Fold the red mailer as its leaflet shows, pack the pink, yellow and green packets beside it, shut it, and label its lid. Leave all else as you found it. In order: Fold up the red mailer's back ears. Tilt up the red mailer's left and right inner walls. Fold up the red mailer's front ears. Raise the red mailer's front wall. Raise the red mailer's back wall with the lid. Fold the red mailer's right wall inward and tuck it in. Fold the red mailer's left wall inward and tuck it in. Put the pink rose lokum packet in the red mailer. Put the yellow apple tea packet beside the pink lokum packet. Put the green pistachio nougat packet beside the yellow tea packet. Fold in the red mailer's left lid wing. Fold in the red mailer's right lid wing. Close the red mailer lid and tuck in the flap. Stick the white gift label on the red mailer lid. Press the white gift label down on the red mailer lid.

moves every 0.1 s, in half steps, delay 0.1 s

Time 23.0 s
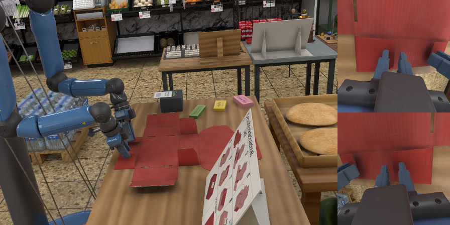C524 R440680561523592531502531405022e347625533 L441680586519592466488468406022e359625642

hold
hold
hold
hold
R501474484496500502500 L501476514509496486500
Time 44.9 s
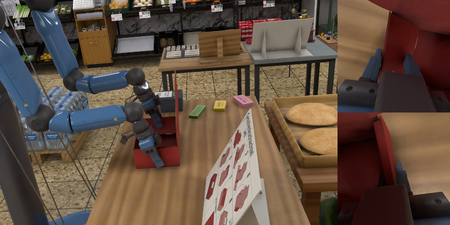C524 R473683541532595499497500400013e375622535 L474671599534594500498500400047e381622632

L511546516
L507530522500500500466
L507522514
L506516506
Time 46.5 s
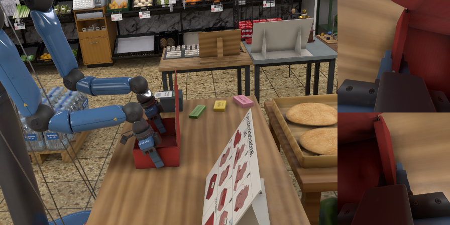C524 R473683541532595499497500400013e376622535 L476681603535594499498500400014e382622633

L504542502
L504540502
hold
hold
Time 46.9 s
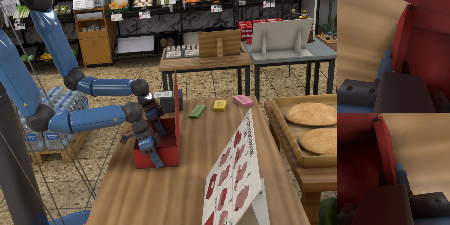C524 R473683541532595499497500400013e376622535 L475683603533594499498500400014e383622633

R512502504500496496515 L504516504500498498514
R518502505500496496521 L504502504500500498520
R518502503 L506498502500500496500
hold
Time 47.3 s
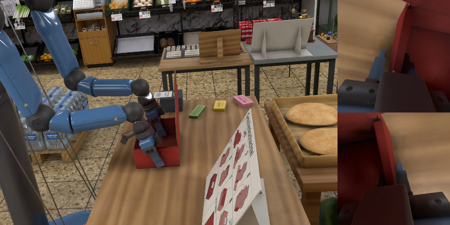C524 R475683541532595500498500400013e377622535 L476683603533594499498500400034e382622633

hold
hold
hold
R500496500 L500494500
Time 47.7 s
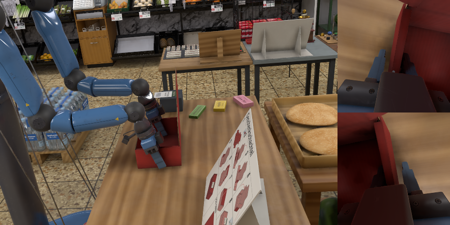C524 R475683541533594500498500400034e377622535 L476682603534594499498500400034e382622633

R500458500 L500458500
R502416500 L500414500
R500394500 L498394500
R498394500 L500396508
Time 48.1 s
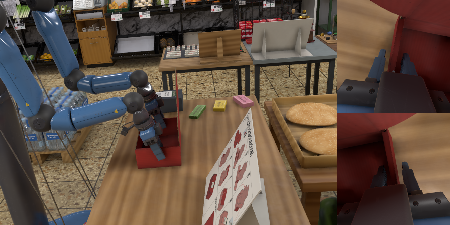C524 R475668541534594500498500400034e376622535 L476667603534594499498500400034e382622633

R500406500 L510418544502504500500
R502422500 L521442585506510500500
R502456500 L524460609508514502500
R502486502 L520468617508514502540
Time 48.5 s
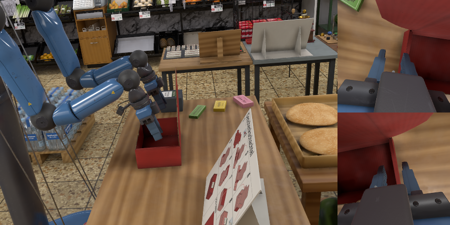C524 R475651541534594500498500400034e379621535 L478654616534594500493502400034e384622634

L515474619508514502540
L510476616508514500540
L504480616508514500540
L501484618508516502534
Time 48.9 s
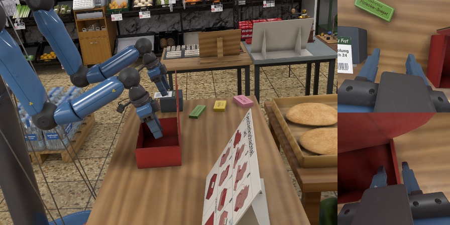C524 R475651541534594500498500400034e380621536 L481648645533594501480508402070e387621642

L497486620508516502500
L495486620510516502500
L491490618508516502500
L487492618508516502500
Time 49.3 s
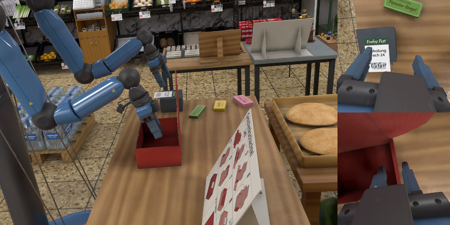C524 R476651541534594500498500400034e380621536 L480645672531595502468513406089e390619650

L483492619508516504500
L483496619506516504500
L483498617506516504500
L481502617506516506500
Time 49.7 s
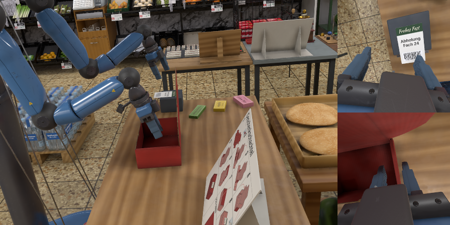C524 R475651541534594500498500400034e380621536 L476644698529596502456515412089e394616660

L481504617504516506500
L482508615500514508500
L486512616498514510500
L492514612496514510500
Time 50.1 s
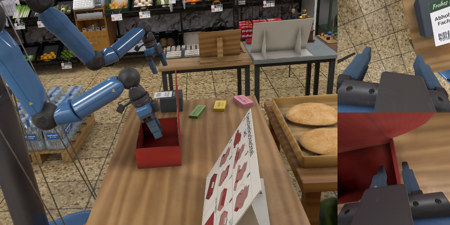C524 R475651541534594500498500400034e380621536 L473645721524597499446513417089e398611670

L503516590494512512500
L511518566491510514500
R500500498 L512514547491506514500
L507504522
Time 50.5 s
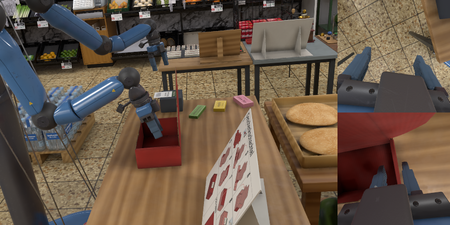C524 R476651541534594500498500400034e380621536 L473650740513599490438500422089e409594689

L502500504500500502500
hold
L500498498
hold
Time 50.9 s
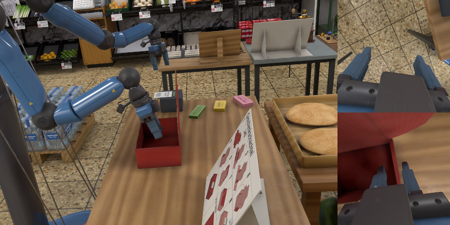C524 R475651541534594500498500400034e380621536 L474650741512599490438500422089e410592690

hold
R498498500
hold
hold
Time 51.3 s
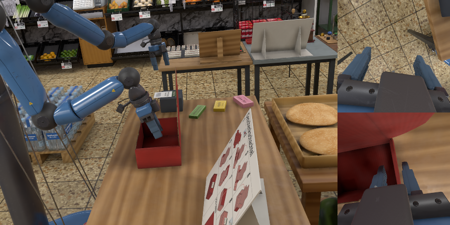C524 R475651541534594500498500400034e380621536 L474650741512599490438500422089e410593690

hold
B501503495
B504509484
B507516470
B511523458
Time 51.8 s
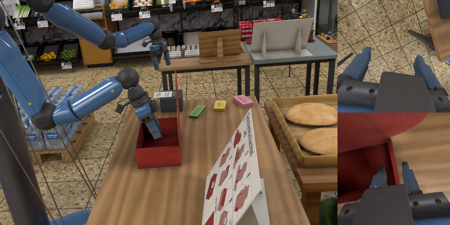C524 R474651539534594499495500400034e379621537 L479649738512599490435500424089e416593690

B514529448
B517534439
R502500502 B518537432
B519538428
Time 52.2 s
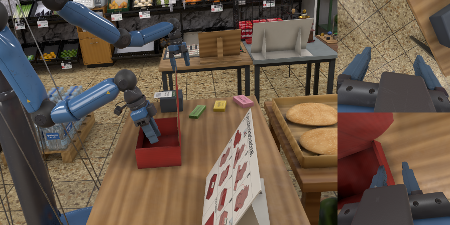C524 R472651531533594494481500402034e378621542 L506650727510599488425500434089e434593689

B520539426
B520539427
B519537430
B518534435
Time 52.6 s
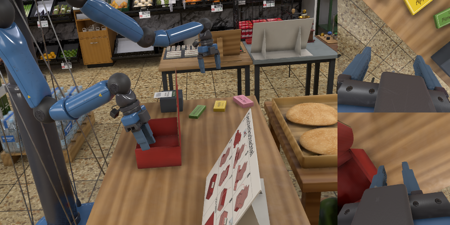C524 R467651519531594487459500409034e377621551 L543650703507599486412500452089e465593681

B515531442
B512526452
B509519464
B506512476
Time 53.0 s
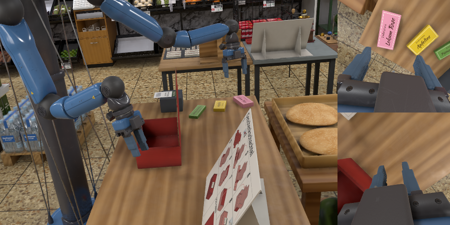C524 R461651510528594481444500417034e377621557 L569650677504599485405499469089e487593670

B502506489
hold
hold
hold
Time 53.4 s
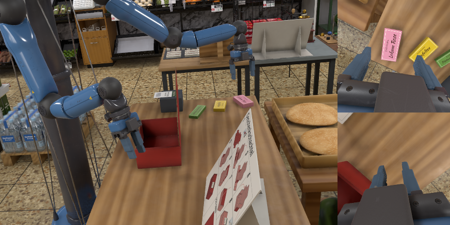C524 R458651508527594480440500420034e378621559 L574650670504599485404500473089e492593667

hold
hold
hold
R500506500e500506500 L500506500e500506500
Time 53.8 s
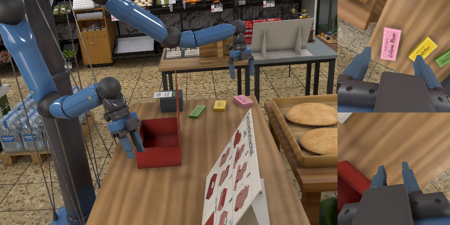C524 R458651508527594480440500420034e378621559 L574650670504599485404500473089e492593667

R498520501e500520500 L498518501e500520500
R498534501e500534500 L498534501e500534500
R500546500e498542501 L500546500e500540500
R502552499e498542501 L502552499e500542500
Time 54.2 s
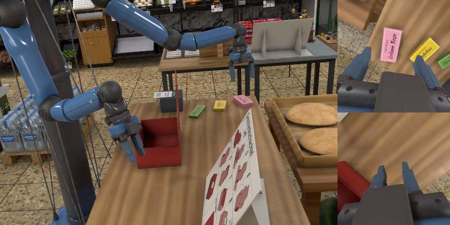C524 R458655508527594480440500420034e378625559 L574654670504599485404500473089e492597667

R500544500e498542501 L502544499e500542500
R498540501e500542500 L500540500e500542500
R497538499e500542500 L498538501e500542500
R499540498e500540500 L498540501e500542500
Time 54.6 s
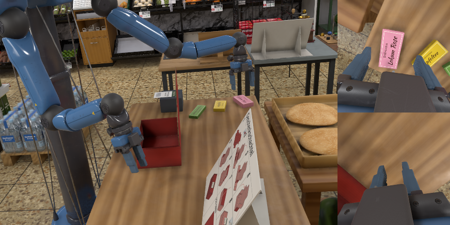C524 R458667508527594480440500420034e377637559 L574666670504599485404500473089e492608667

R500536500e502540499 L500536500e500540500
R500524500e503536498 L500524500e500538500
R500508500
hold
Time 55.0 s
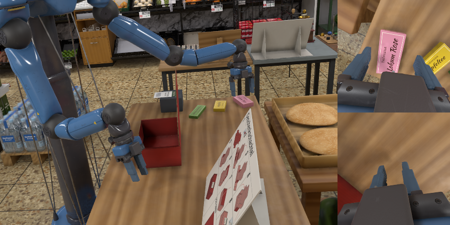C524 R458674508527594480440500420034e377643559 L574672670504599485404500473089e492615667

hold
hold
hold
L502530511500498500500
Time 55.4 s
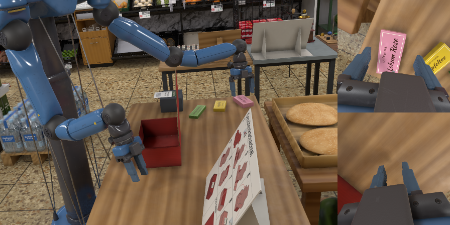C524 R458673508527594480440500420034e378644559 L574672670504599485404500473089e492615667

L504556521500498500480
L502554518
L502542506
L499524498
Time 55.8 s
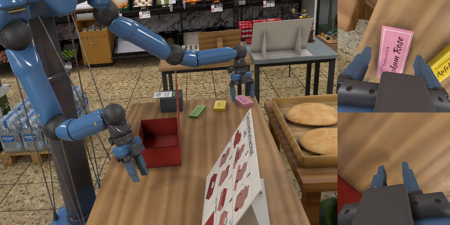C524 R458674508527594480440500420034e378644559 L574681673504599485404500472087e494613668

hold
hold
L500500500500500500486
hold
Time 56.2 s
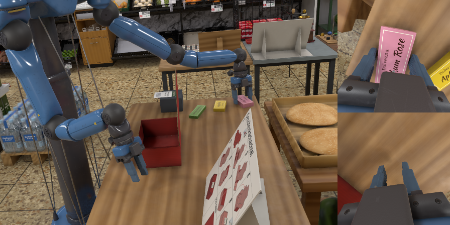C524 R458674508527594480440500420034e378644559 L574684673504599485404500472062e494613668

hold
hold
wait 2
L498472501
L498446501500498500500
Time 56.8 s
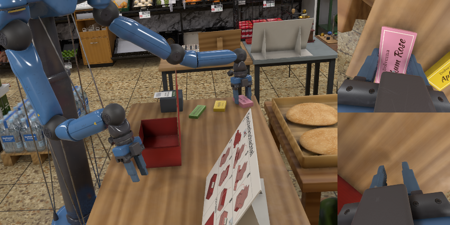C524 R458674508527594480440500420034e378644559 L574684673504599485404499472058e494613668

L500458500
L499484498
L500496500
hold
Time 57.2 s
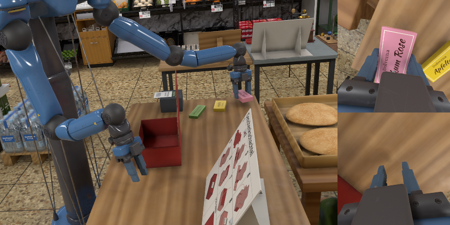C524 R458674508527594480440500420034e378644559 L574677673504599485404500471058e493614668

hold
R500490500e500492500 L500490500e499494498
R500476500e500476500 L500474500e499478498
R500462500e500464500 L497458499e499464498
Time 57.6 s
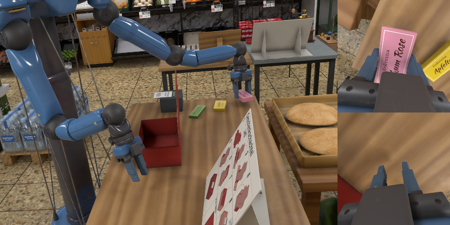C524 R458673508527594480440500420034e378643559 L574676673504599485404500471058e493614668

R498452501e502458499 L497448499e499460498
R498448501e502458499 L498450501e499460498
R498454501e502460499 L500454500e500460500
R500462500e500460500 L500460500e500460500
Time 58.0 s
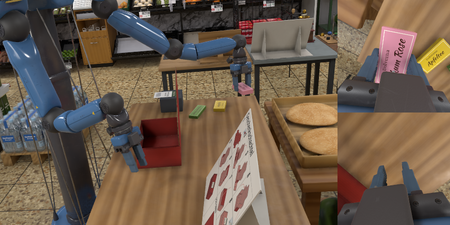C524 R458661508527594480440500420034e378632559 L574665673504599485404500471058e493603668

R500462500e500460500 L500460500e500460500
R499460498e500460500 L500460500e500460500
R497464499e498460501 L500462500e500460500
R498476501e495464503 L498474501e500462500
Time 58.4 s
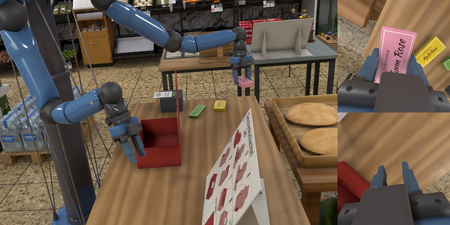C524 R458653508527594480440500420034e378624559 L574656673504599485404500471058e493594668

hold
hold
hold
L502496499
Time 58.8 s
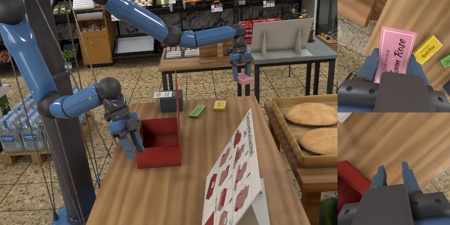C524 R458651508527594480440500420034e378621559 L574654673504599485404500471058e493592668

hold
L503484491502500499500
L518450466503500493500
L529418440502498489500
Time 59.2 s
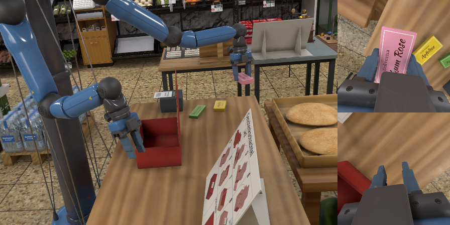C524 R458651508527594480440500420034e378621559 L575653672505599485404500471058e493592668

L530410422502494489500
L523414415501492487500
L515418411500492486500
L506424407498492487500
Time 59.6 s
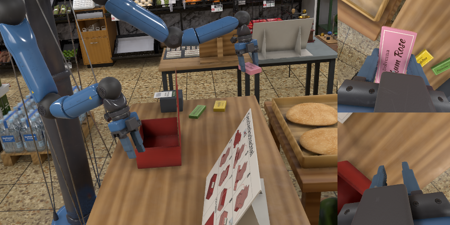C524 R458651508527594480440500420034e378621559 L581633654516598488406511467058e494592657

L496426404497492485500
L488428402496492486500
L480432401494492487500
L470438400492490488500
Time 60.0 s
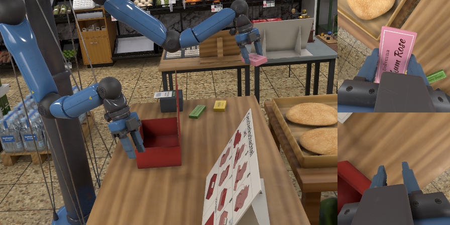C524 R458651508527594480440500420034e378621559 L581619636526596487410519462058e492593650

L461442401489490488500
L453444404489492488500
L444450405488492489500
L436454408486492490500
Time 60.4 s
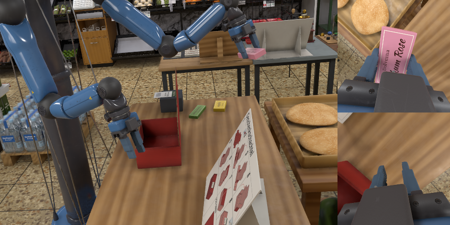C524 R458651508527594480440500420034e378621559 L573606614536592483415525454058e488597640

L427460412484492494500
L419464415482492495500
L414468421482492495500
L410472426481492496500
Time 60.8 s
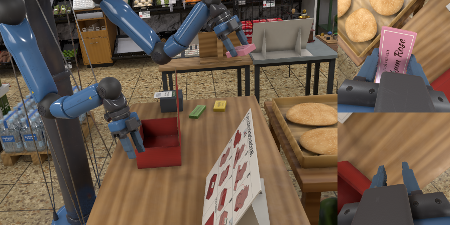C524 R458651508527594480440500420034e378621559 L555596591544586474420524444058e477603629

L406474428479494497500
L400478432477496498500
L394484438476494499500
L391490445477494501500
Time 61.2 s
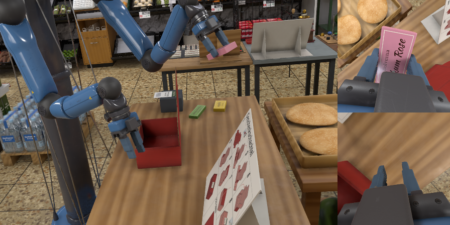C524 R458651508527594480440500420034e378621559 L534591576547580463424516437058e465609625

L387496453477496506500
L382502461477498508500
L382510471479498512500
L381520481482496517500
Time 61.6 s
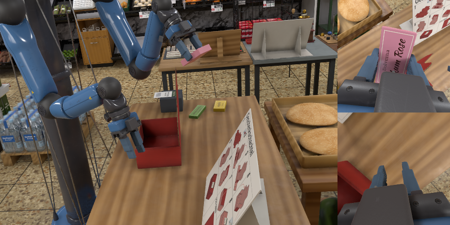C524 R458651508527594480440500420034e378621559 L512590566547575453426504433058e455614625

L381530488486496519500
L382540497490496521500
L387552503495496525500
L394564510500494529500
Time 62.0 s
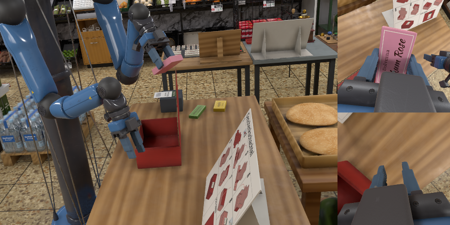C524 R458651508527594480440500420034e378621559 L486596563539575446429486431058e440620631

L406580517508490531500
L418594521517486529500
L437608520523482528500
L458616516527476526500
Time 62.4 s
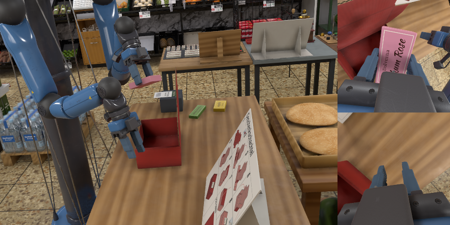C524 R458651508527594480440500420034e378621559 L464613566526584453439476424058e429624643

L484618506530468521500
L511614491531462518500
L537598468528456513500
L556580451523452509500
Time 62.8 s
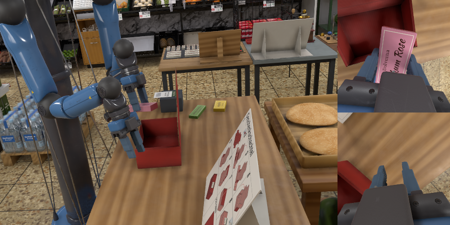C524 R458651508527594480440500420034e378621559 L460639567519596478463486408058e427624645

L560570443520454508500
L551560450514462507500
L529530471507480503500
hold
